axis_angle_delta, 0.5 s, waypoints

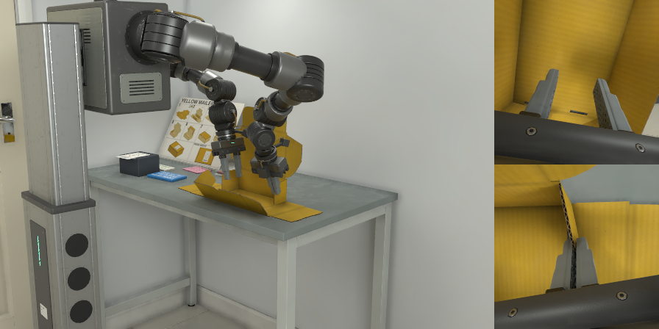R 545 -129 55, 40 11 -91, 25 -97 0, 3. L 502 36 82, 3 -21 -98, -100 -6 -2, 42. Base. Camera -687 -1454 525, 63 75 -21, 77 -64 0

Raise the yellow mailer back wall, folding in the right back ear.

right position: 0.0 -0.1 -0.2; rotation: -0.93 0.32 -0.17 0.2; gripper: 0.5
left position: -3.3 8.0 2.5; rotation: 1.00 -0.03 -0.03 12.4; gripper: 3.4
base: 0.0 0.0 0.0
